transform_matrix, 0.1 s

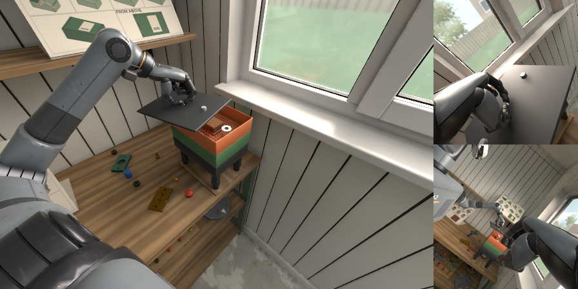R 361 -205 440, 11 57 -82, 14 81 58, 24, tips 16 26 124, 25 67 124, 6 67 125, -13 40 66. L 502 377 338, 14 -14 -98, -82 54 -19, 0, tips 18 -35 108, 24 -52 110, 6 -45 64, -14 -43 57. Base. Head 30 42. Camera 123 42 613, 64 37 -67, 50 -87 0
right matrix: -0.984 0.142 0.106 0.361 0.177 0.805 0.566 -0.205 -0.005 0.576 -0.818 0.440; gripper: 0.024; thumb: 0.016 0.026 0.124; index: 0.025 0.067 0.124; middle: 0.006 0.067 0.125; ring: -0.013 0.040 0.066
left matrix: -0.557 -0.818 0.143 0.502 -0.830 0.541 -0.137 0.377 0.034 -0.195 -0.980 0.338; gripper: 0.000; thumb: 0.018 -0.035 0.108; index: 0.024 -0.052 0.110; middle: 0.006 -0.045 0.064; ring: -0.014 -0.043 0.057
base: 0.000 0.000 0.000
head: 0.522 0.733

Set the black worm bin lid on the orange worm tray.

right matrix: -0.984 0.141 0.105 0.360 0.176 0.805 0.567 -0.205 -0.004 0.577 -0.817 0.440; thumb: 0.017 0.026 0.124; index: 0.025 0.068 0.124; middle: 0.006 0.066 0.125
left matrix: -0.568 -0.816 0.111 0.539 -0.822 0.554 -0.130 0.349 0.045 -0.165 -0.985 0.346; thumb: 0.020 -0.045 0.103; index: 0.023 -0.043 0.103; ring: -0.013 -0.042 0.057
